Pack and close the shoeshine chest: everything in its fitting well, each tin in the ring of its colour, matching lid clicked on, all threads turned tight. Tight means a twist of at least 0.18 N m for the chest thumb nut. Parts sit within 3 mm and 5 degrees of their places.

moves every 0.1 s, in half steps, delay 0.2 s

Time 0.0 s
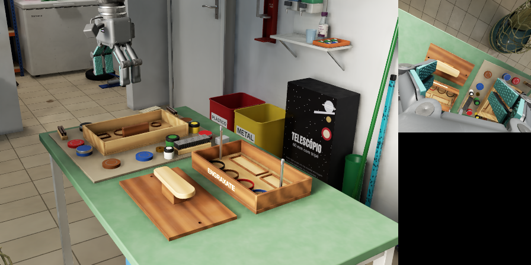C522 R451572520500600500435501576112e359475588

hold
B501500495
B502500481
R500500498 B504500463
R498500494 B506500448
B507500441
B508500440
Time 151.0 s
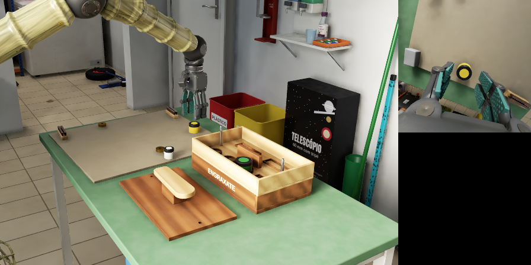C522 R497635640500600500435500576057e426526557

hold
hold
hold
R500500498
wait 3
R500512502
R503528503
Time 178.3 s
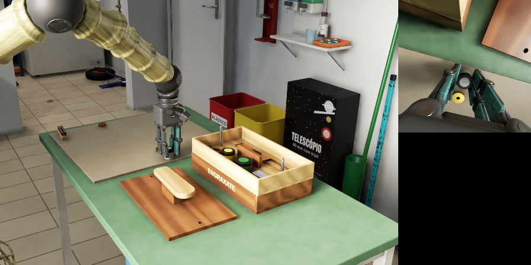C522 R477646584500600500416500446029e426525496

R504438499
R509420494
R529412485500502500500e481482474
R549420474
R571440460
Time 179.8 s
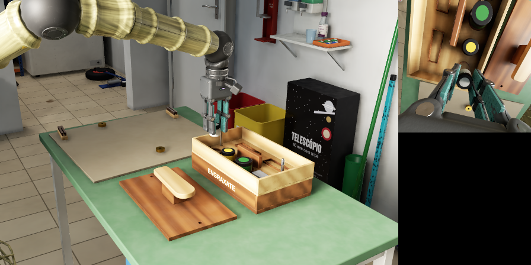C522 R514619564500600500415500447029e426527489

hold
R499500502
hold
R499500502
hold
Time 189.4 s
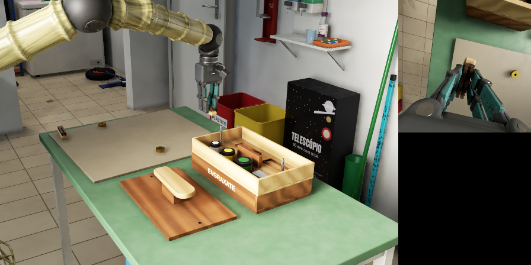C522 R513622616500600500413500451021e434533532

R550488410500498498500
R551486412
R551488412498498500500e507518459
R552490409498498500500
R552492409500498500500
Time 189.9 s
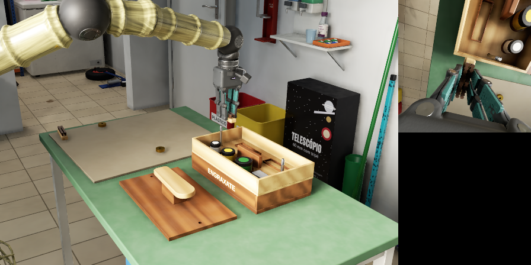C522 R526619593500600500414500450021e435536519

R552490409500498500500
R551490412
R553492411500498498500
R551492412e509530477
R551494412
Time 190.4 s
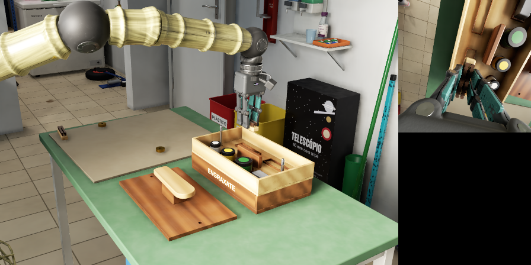C522 R542617565500600500415500448021e436541511

R549500414
R542504428
R533508441498498500500
R522514462
R512518481
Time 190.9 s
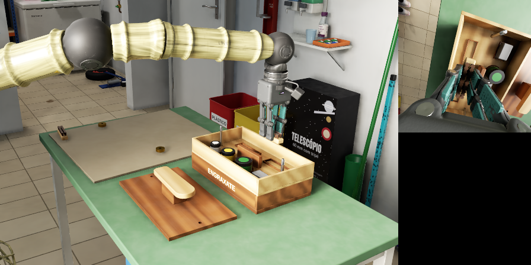C522 R554617543499600500415500447021e440551510

R504512493
hold
hold
hold
hold
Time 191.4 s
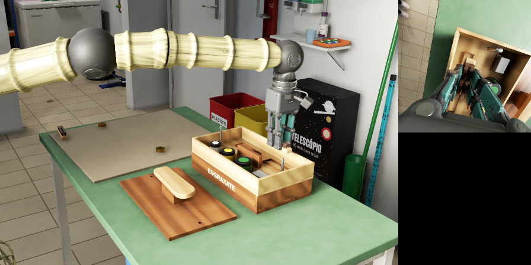C522 R556620540499600500415499447021e440553510

R498512500
R498528500
R500544498
R500550498501502498500
R498544499
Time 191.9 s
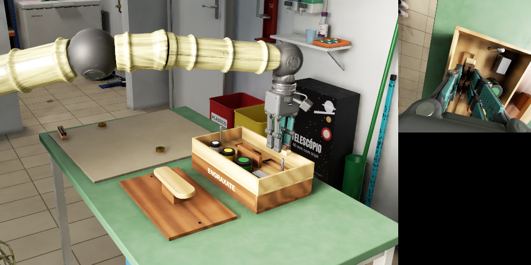C522 R556626540499600500415499447021e441555510

R498532499500500500500
R498522500
R500514502
R498506500
R498502500
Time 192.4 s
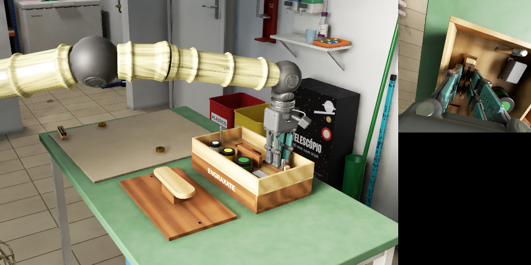C522 R556635540500600500415500448021e441558509

hold
hold
R498502500500500500511
hold
hold
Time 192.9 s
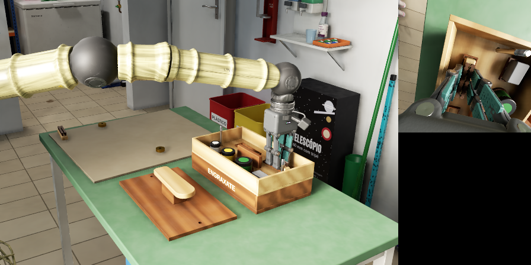C522 R556635540500600500415500448022e441558509

hold
hold
hold
hold
hold
R500482502e499500496
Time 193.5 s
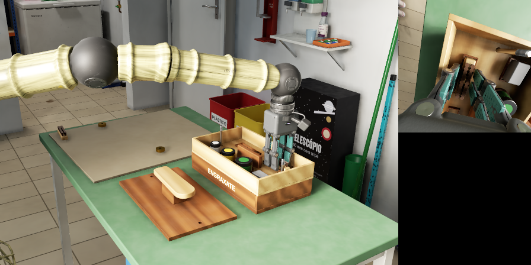C522 R556635540500600500415500448032e441558508

R499462502
R491446504
R480442511
R454452523
R428468536500500500508
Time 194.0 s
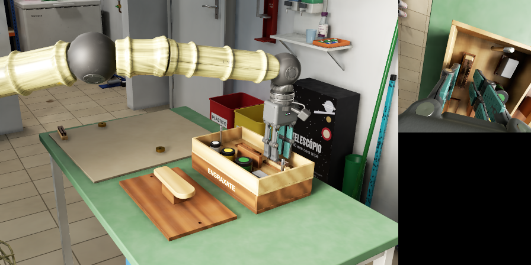C522 R553624541500600500415500448032e440553506

R411480542
R404488546e466444444
R405496548500502502500e468456452
R403500550e471458464
R403502548500502502500e472460470
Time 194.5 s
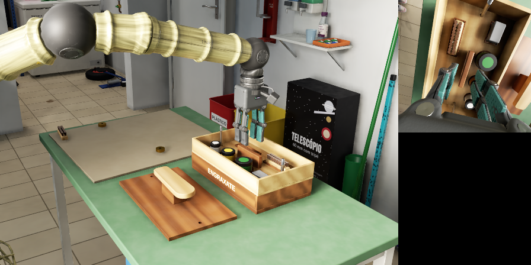C522 R532620552501600500415501448040e431536492

R403502548e476464477
R403504550500502502500e477468483
R403506550e478470487
R405506550500502502500e482472492
R403506548e483472496
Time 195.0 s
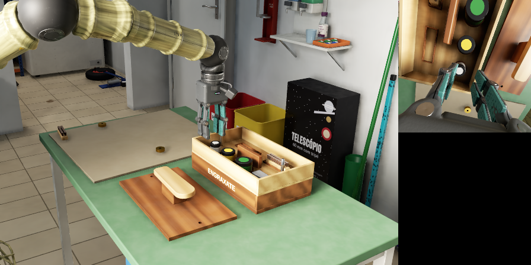C522 R505622566501600500414501449040e424526486

R403506548500502500500e484472502
R403506550e485474508
R403508550500502502500e487474513
R405508550e488474517
R405508550500502502500e489474521
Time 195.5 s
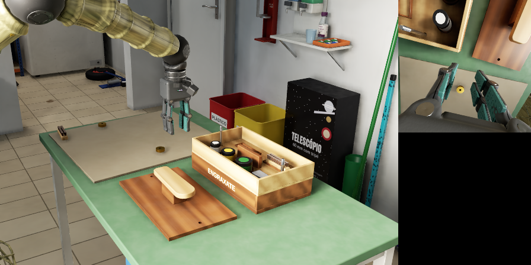C522 R479623579501600500413501450040e419518487

R405506548e490474525
R405508548500502502500e491474529
R405508550e492474535
R405508550500502500500e491474539
R405508550500502500500
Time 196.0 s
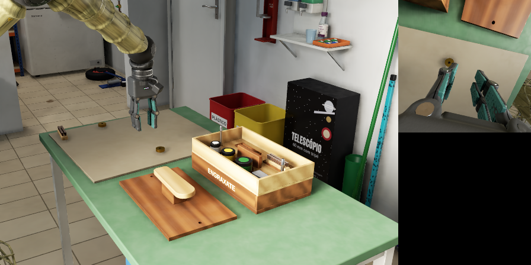C522 R450626594500600500412500452040e415510494

R405510550500502502500
R407510547500502502500
R407510547e491476556
R403508550500502500500e490476560
R405510550
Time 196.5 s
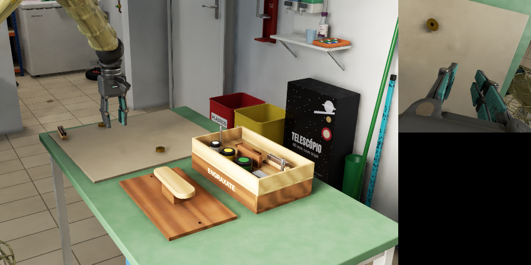C522 R427628606500600500412500453040e412501509

R405510550
R407510549
R407510547500502502500e481482573
R408512547e479484575
R411514548e476486578
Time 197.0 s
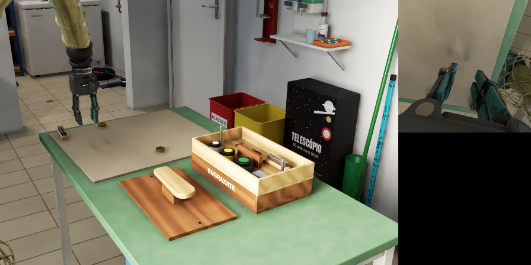C522 R398631620500600499411500455040e406494530

R420514542e476488572
R434514534e480492560
R457512525e486496545
R475514514e494502528
R489508507502500500500e499502513
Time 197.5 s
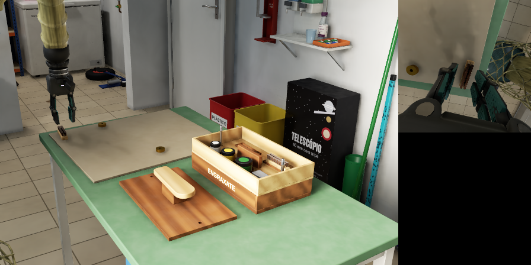C522 R380635630500600499411500455040e400491549

hold
hold
hold
R498514499
R498530499
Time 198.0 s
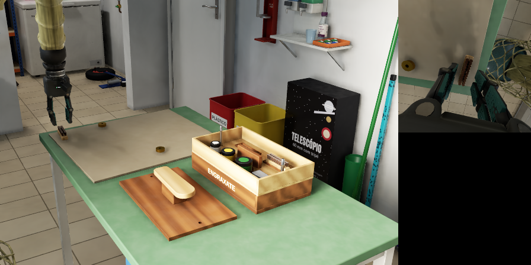C522 R379636630500600500411500455040e399491550

R500540498
R500544498
R500534498
R500522500
R500510500
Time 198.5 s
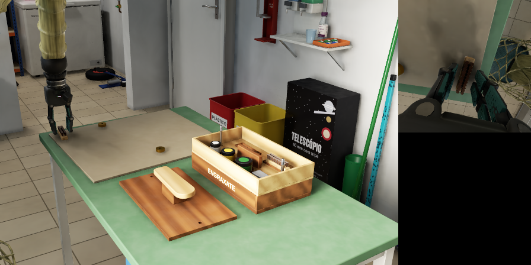C522 R379646630500600500411500455040e400494558

hold
hold
R500500500500500500474
hold
hold
hold
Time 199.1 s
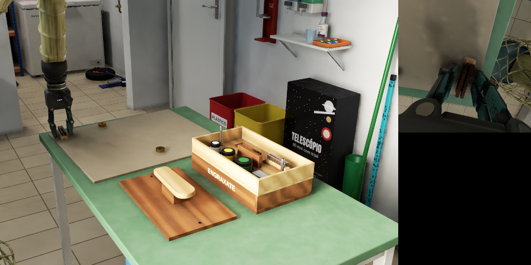C522 R379647630500600500411500455021e400494560

hold
hold
R498500500500500500490
hold
R500498500
hold
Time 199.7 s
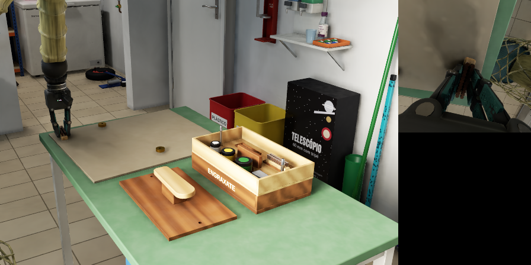C522 R379647630500600500411500455021e399494560

R500500500
hold
hold
hold
R504486499
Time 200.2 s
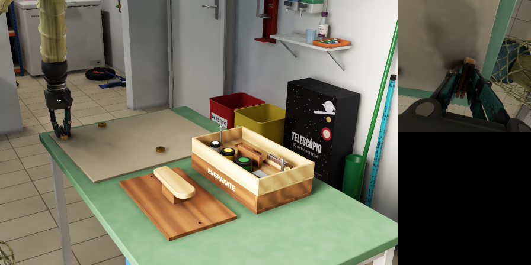C522 R379647630500600500411500455021e400494560

R510472498e510498465
R532468488e521502443
R558470476e528506429
R579472469e533510416
R592472465e532514412
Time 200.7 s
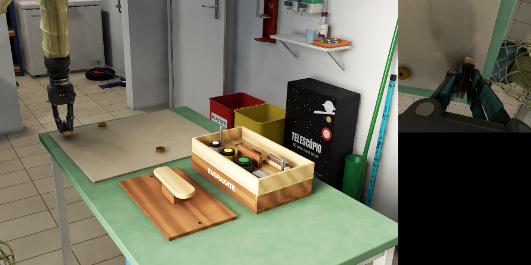C522 R386641627500600500411500455021e403494548

R598472464498498500500e529516415
R598474462e524518420
R598476464500498500500
R598476464
R600476463500498498500
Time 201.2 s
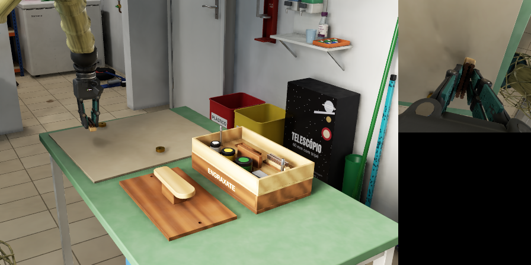C522 R413634617499600500411499454021e412500524

R598478462e515522441
R598478464500498498500e515526443
R600478463e513524450
R600478463500498500500e512524458
R598478464e511524462
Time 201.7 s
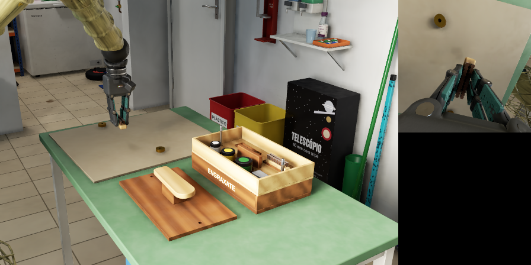C522 R443627605499600501412500452021e416506507

R598478464498498499500e511524469
R600478463500498498500
R600478463500498498500
R598480464500498498500
R600480463500498498500
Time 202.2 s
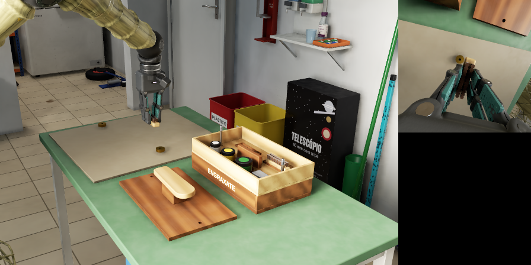C522 R471621594499600500413500451021e419513498

R600482463500498500500e518530491
R599482466500498500500e519530495
R598482464500498498500e519528504
R601482465e518528508
R601484465500498498500
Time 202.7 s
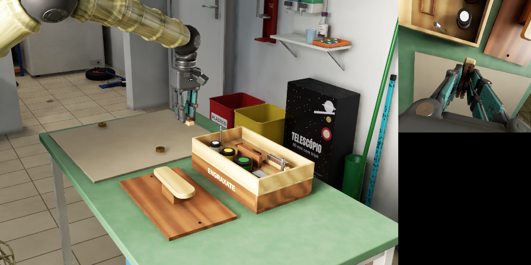C522 R496617584499600500414499449021e424521496

R600486463
R600490463500498498500
R601494465
R597502468
R582516474
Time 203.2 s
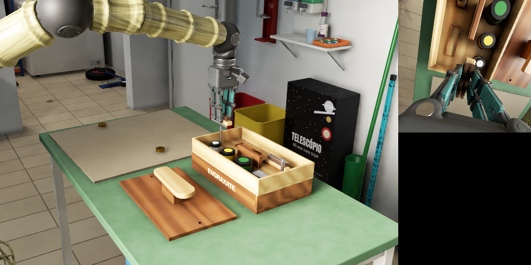C522 R524614573499600500415499448021e431531503

R561528479e524548523
R535530490e517536512
R514528499
R503514503
hold
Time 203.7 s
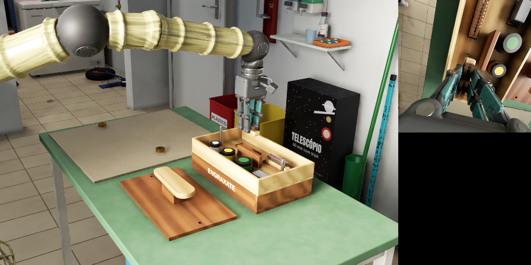C522 R538620568499600500415499448021e436541509

hold
R499500502
hold
hold
hold
hold
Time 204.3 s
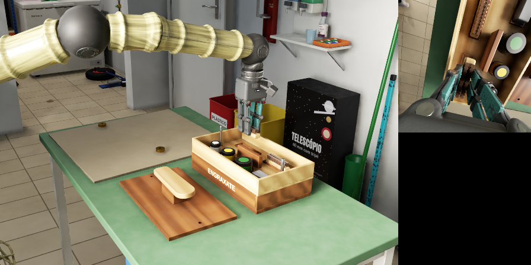C522 R538621568500600500415500448021e436541509

hold
R499512502
R497528503500498500500
R499542502
R499548502
R499540502
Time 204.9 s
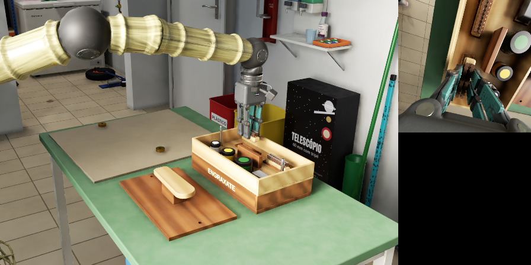C522 R538628569500600500415499447021e437543509

R499528502
R498520500
R498514500
R500506500
R500502500502500500500
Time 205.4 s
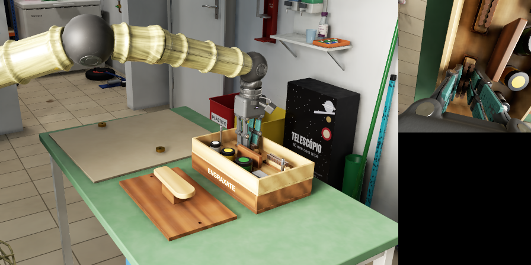C522 R538634569500600499415500447021e438546510

hold
hold
R500500500500500500500
hold
hold
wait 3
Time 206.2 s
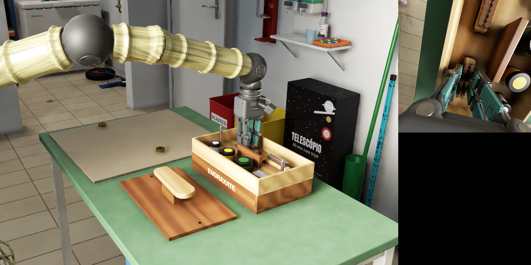C522 R538634569501600500415501447021e438546509

hold
hold
R498500500500500500511
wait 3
R500498502
hold
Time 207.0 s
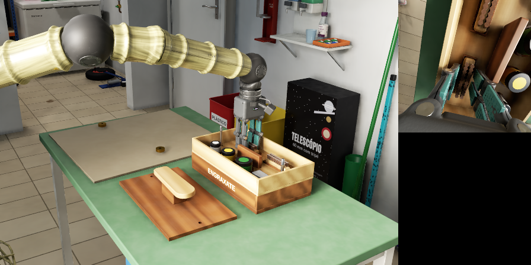C522 R538635569501600500415500447032e438546509

hold
R498496500
R498484500
R498470500500500502500
R496454499
R490446494
R468452477
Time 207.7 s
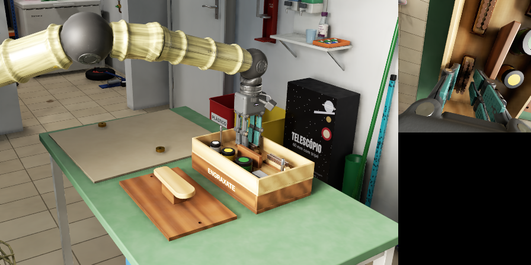C522 R538629568500600500415500447032e437544509

R447466459500500500536
R431480445500502500500e464460410
R424490440e460466403
R419496439e457472406
R417500440499502502500e455478408
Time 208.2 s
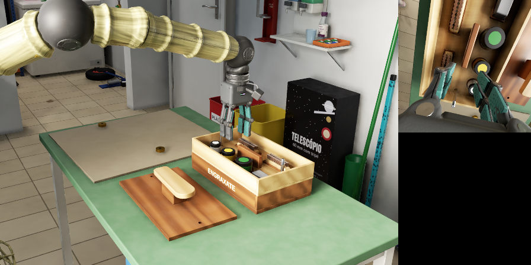C522 R524621557501600500415501448069e429533490

R417502438e453484408
R419502437e452488411
R421504437500502502500e450496413
R419506437e448502414
R419510439498502500500e449510416
